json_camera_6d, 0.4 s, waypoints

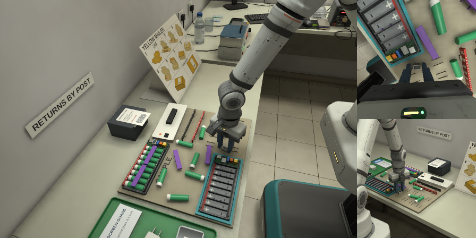R 164 98 817, 5 75 66, -77 -39 50, 28. Base. Camera 1408, -5 -75 -66
{"arm": {"position": [0.164, 0.098, 0.817], "rotation": [-0.633, 0.538, -0.556, -0.772, -0.390, 0.502], "gripper": 0.028}, "base": [0.000, 0.000, 0.000]}

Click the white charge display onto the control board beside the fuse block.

{"arm": {"position": [0.164, 0.100, 0.818], "rotation": [-0.634, 0.537, -0.556, -0.772, -0.392, 0.501], "gripper": 0.010}, "base": [0.000, 0.000, 0.000]}
